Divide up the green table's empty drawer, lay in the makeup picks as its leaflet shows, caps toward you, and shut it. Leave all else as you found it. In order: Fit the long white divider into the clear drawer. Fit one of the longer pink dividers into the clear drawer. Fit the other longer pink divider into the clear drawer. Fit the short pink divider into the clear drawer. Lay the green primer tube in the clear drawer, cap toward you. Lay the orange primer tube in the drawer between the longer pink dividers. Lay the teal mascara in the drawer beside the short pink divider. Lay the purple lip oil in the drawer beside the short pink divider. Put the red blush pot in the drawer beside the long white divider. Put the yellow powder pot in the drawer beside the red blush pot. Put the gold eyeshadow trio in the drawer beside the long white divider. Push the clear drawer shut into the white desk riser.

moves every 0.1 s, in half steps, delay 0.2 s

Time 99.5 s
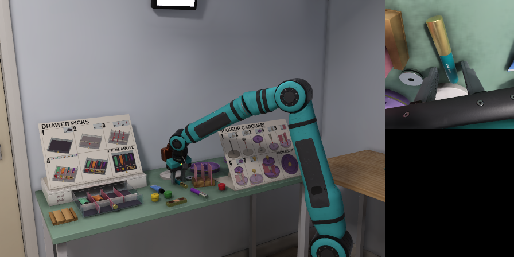C512 R478653675489595529416507447041

hold
hold
hold
R502496501500500500496
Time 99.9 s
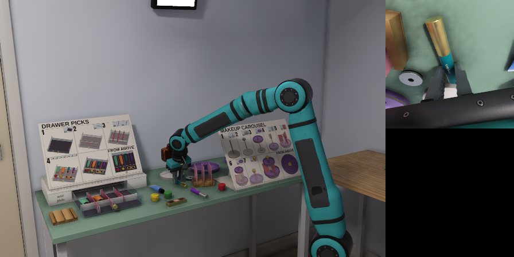C512 R478653675490595529416507447018

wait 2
R503476499500500500507
R501454498
R491424492
R476410482501500503500
R448412467
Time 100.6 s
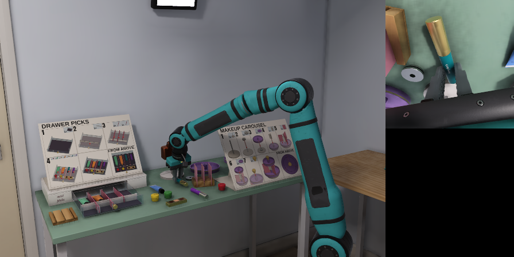C512 R478649675490595529416507447018

R421424453501502503500
R398444440500502504500
R388462434500504504500
R383476430
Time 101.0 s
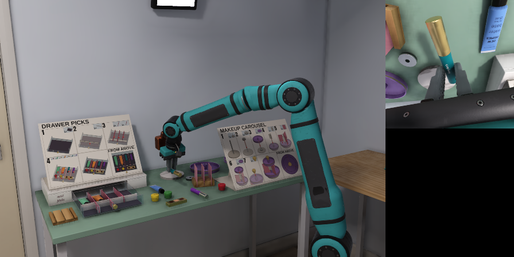C512 R469636670489595530415507447018

R381486429498504503500
R381494430
R381498431497504505500
R380502431
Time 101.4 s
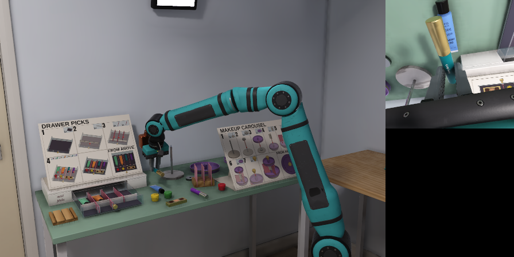C512 R450632659488595530414505449018

R380504432497502505500
R380508433497502505500
R381510434
R387514435498502503500
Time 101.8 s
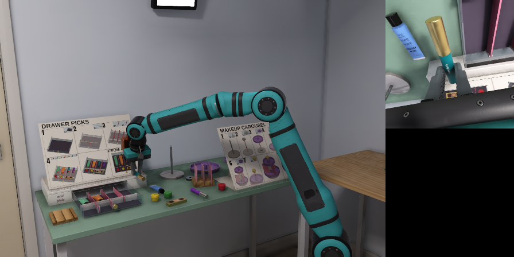C512 R431633648487595529413503450018

R395518442498504503500
R414518454
R436516467
R463510480
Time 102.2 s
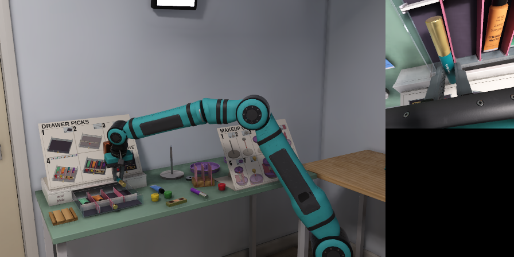C512 R412636638486595528412501452018

R484502491499500502500
hold
hold
hold
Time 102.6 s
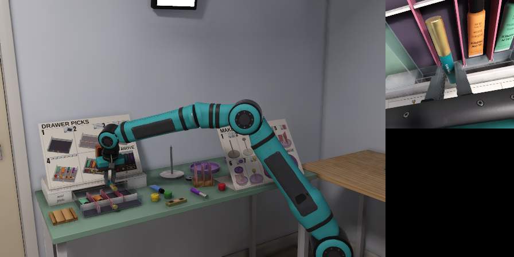C512 R406638635485595528412500452018

R503516499
R503536499
R503552499
R502554501
R502548501
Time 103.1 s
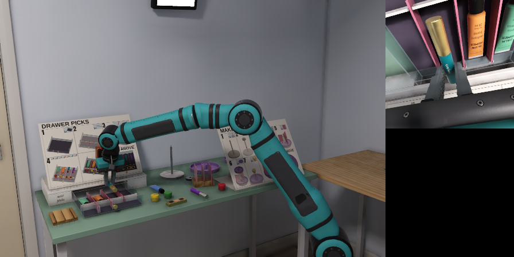C512 R406640635485595527412500452018

R503540499
R503526499
R503512499
hold
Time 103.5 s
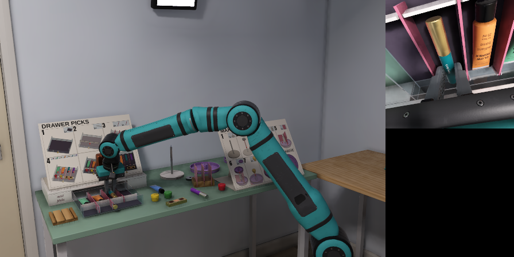C512 R406649635485595527412500452018

hold
hold
R502498501500500500510
R502498501500500500507
hold
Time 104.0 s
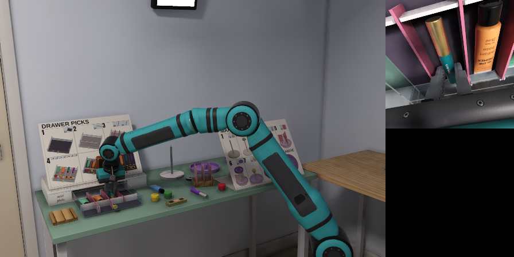C512 R406651634485595527412500452018

hold
hold
hold
R503472499
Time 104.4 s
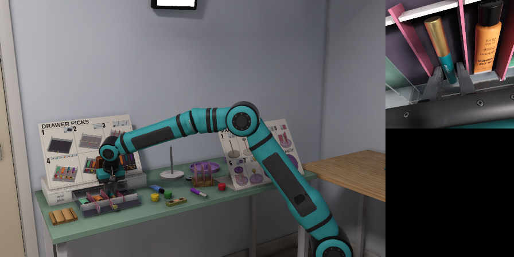C512 R406651635485595527412500452025

R503448499
R503422499
R509410500
R539410496502498501500
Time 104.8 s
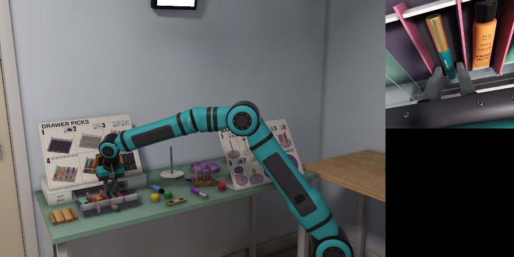C512 R406647635485595527412500452025

R575418493504498502500
R611440488507496504500
R633462487509496505515
R644484484509494505500
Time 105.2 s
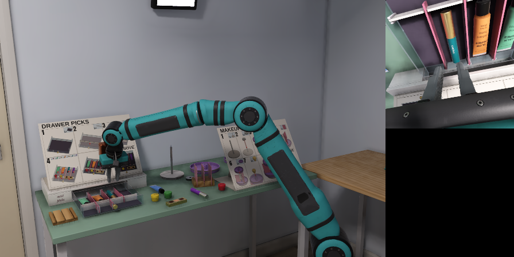C512 R412634634484595528413500451025

R649494486507494504500
R651500486507494504500
R651500485507494504500
R652500484509494505500
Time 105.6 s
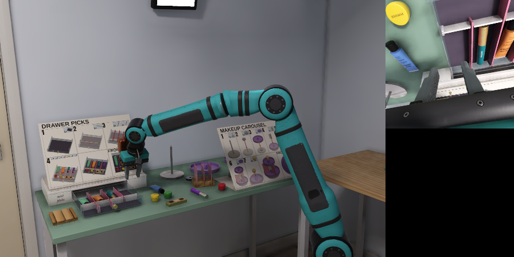C512 R434631632481593532414500449040

R651500483509496505500
R652500484508496505500
R650500484507496504500
R650498485507494504500
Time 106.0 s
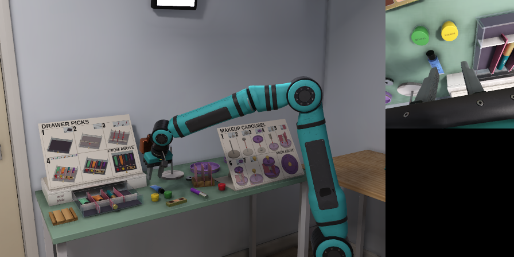C512 R458631629477590536416500446040

R651498484507494504500
R653498484508494506500
R651496484509494504500
R645496484509496504500
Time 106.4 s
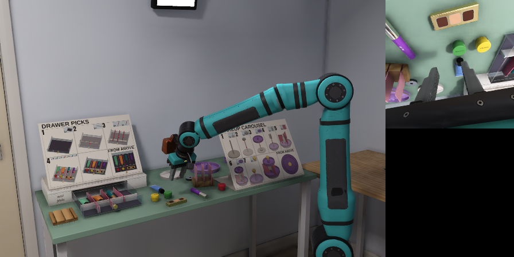C512 R482631627473588539417499444040

R635496485508496503500
R614498488505496503500
R587498492
R554500495502498501500
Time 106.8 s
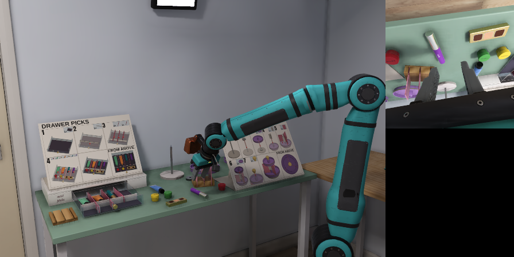C512 R504631624470586542419500441040

R528500496
hold
hold
hold
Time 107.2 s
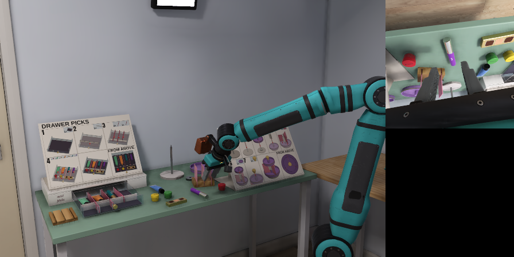C512 R513631623468585542420500440040

hold
hold
hold
R500498497
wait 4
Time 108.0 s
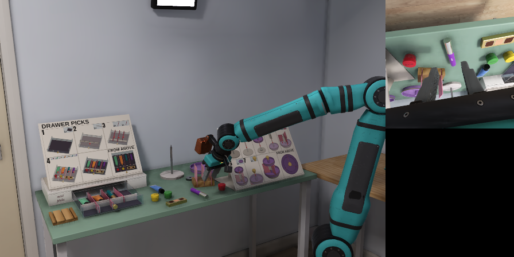C512 R513631623468585542420500440040

R489512514494502495500
R477530530486502489500
R462552551481504486500
R455568561479504485500
R456578560484502488500
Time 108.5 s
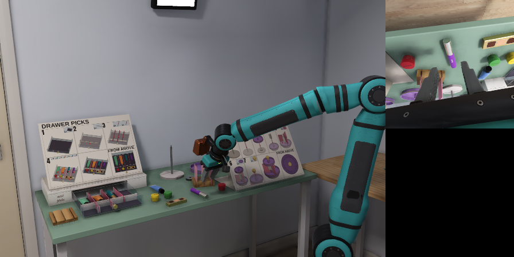C512 R511634626472588539419500441040

R464580550490502493500
R478572534495500497500
R490560517
R497538508
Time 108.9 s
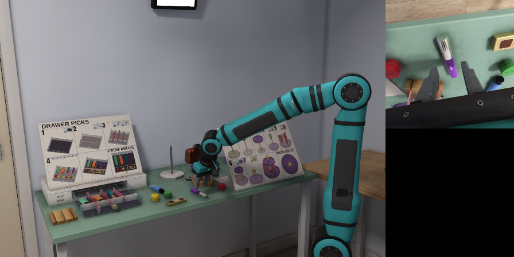C512 R504647635478592531419500442040

hold
hold
hold
hold
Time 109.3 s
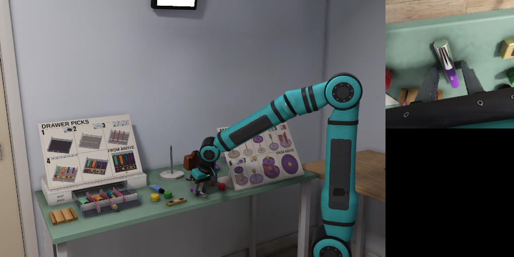C512 R503653636478593531419500442040

R503498500500500500475
hold
hold
hold
hold
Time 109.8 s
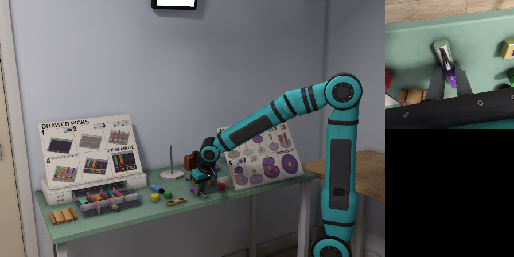C512 R503653637478593531419500442018

R501498498500500500496
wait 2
R500476500500500500507
R500452500
R488424499
R473410500499502502500
R440414499500504500500
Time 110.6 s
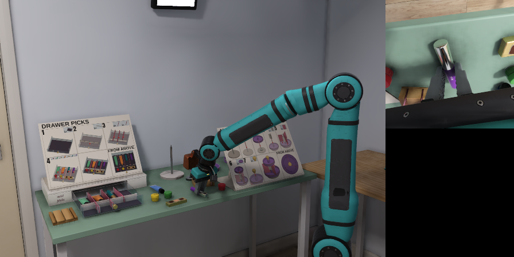C512 R503651636478593531419500442018

R410426499
R386446498500506500500
R373462497
R367478499501506503500
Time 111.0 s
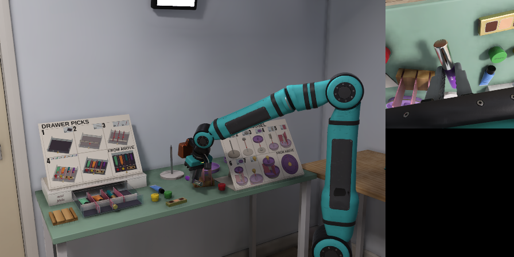C512 R495638636479593531418500443018

R364488498501506503500
R362496498502506501500
R363500497500506500500
R365502497500506500500
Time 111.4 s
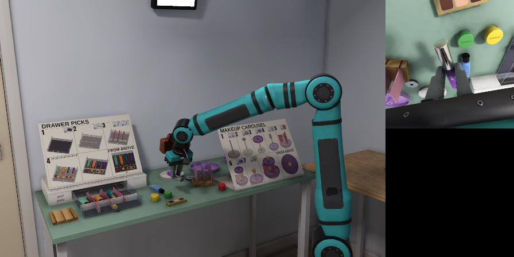C512 R474633636480593532416500446018

R365504498499506502500
R365506499501506503500
R366510499501506503500
R373514500
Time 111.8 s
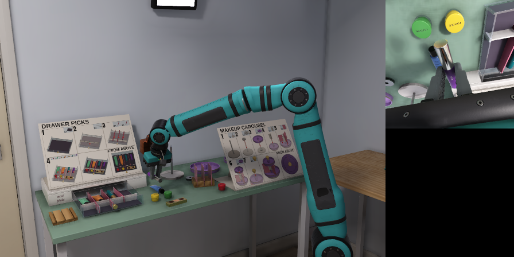C512 R452634636481593532414501449018

R383516500499504502500
R404516499
R428514499
R457508499502502501500
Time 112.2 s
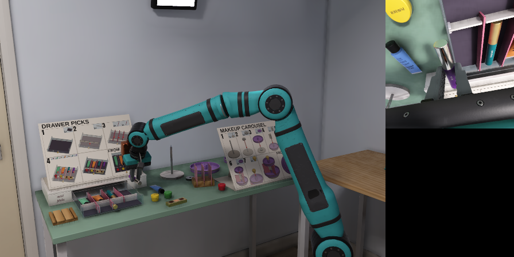C512 R431636636482593533413500451018

hold
hold
hold
hold
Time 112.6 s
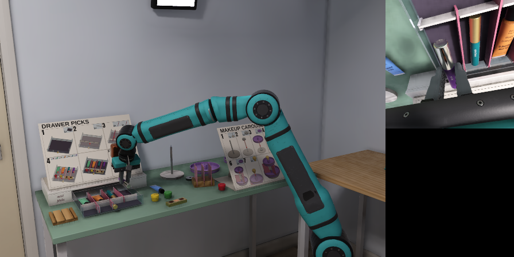C512 R422638636482592534412500452018

hold
hold
R504496502
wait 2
R504516502
R504538500497500501500
R503554499
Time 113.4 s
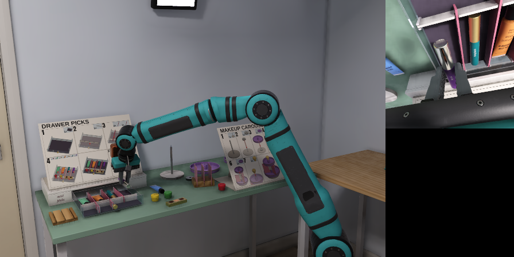C512 R421638636482592534412500452018

R503556499
R502548501
R504542500
R502526501
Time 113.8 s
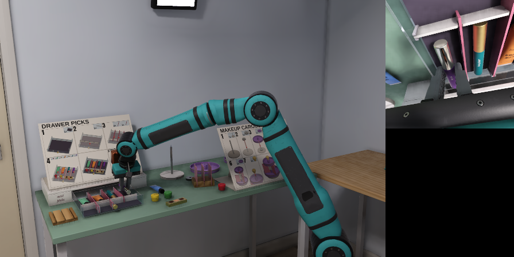C512 R422646636482593533412499452018

R503512499
hold
hold
hold
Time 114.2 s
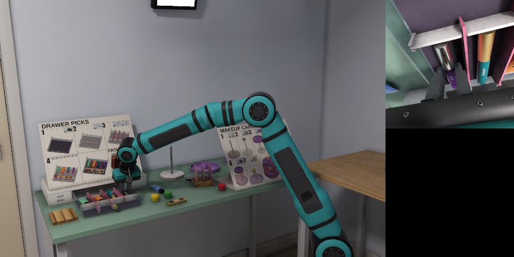C512 R422651636482593533412499452018

R502498501
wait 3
R502498501
hold
hold
R502498501500500500510
R502498501500500500507
hold
hold
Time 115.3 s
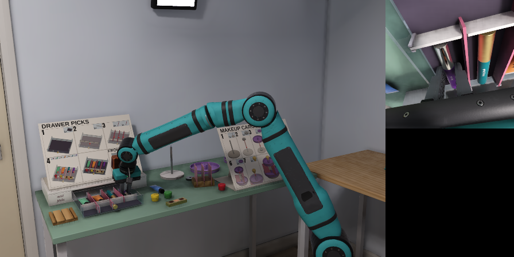C512 R422651636482593533412499452024

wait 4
R503496499
hold
hold
R503474499
R503452499
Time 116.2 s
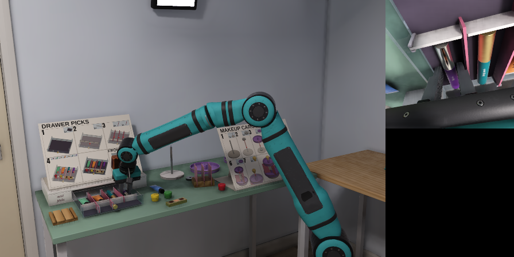C512 R422651636482593533412500452025

R503428499
R506418501500498500500
R526412503496488498500
R552410505495478497500
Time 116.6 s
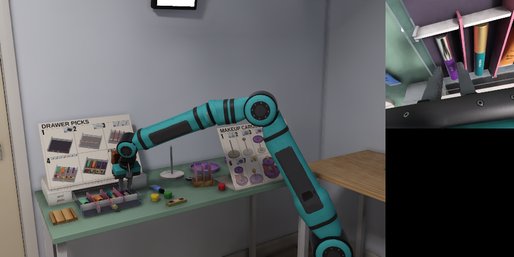C512 R422644636482593533412500452025

R586424510491464495500
R614446513489452491500
R630468515486444488500
R639480517487440487531
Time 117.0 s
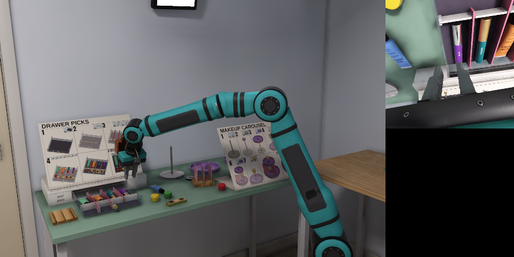C512 R430632637480594528419500441025

R642486517488440486500
R645488516489440485500
R646490516489440483500
R647490517491440482500
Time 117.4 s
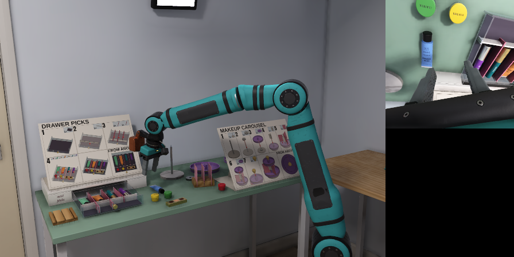C512 R452629640480597514442500418056

R646490519492440481500
R646488520495440483500
R648488520495438480500
R647488519497440480500
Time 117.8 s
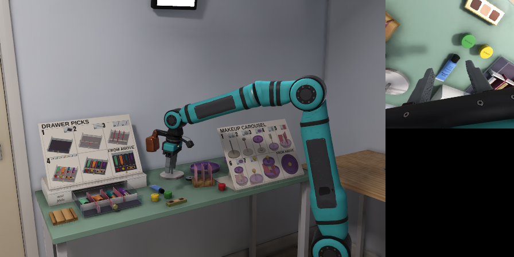C512 R475628642486599504472500404056

R647486521499440480500
R648486524503440480500
R648486524504440480500
R646486524506440480500
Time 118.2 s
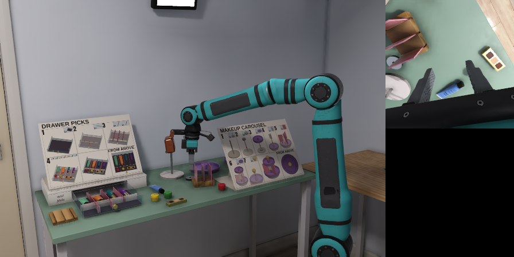C512 R498626646495600500505500400056

R640486523506442481500
R633486523507446483500
R608488519505456485500
R583490515505466489500
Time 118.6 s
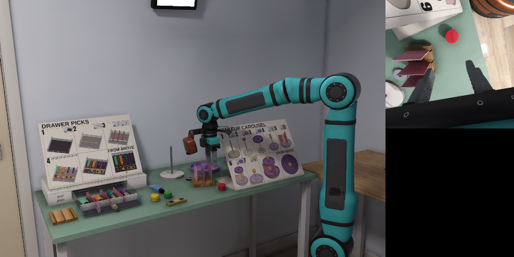C512 R521624649505600502537500407056

R551494511504480493500
hold
hold
hold
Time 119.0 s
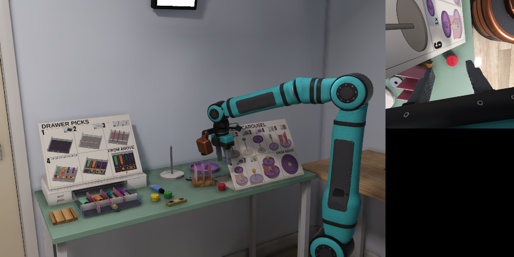C512 R533623652509599506553500415056

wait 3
R501498498
hold
hold
R493522493
R484546488501498498500
R476578482
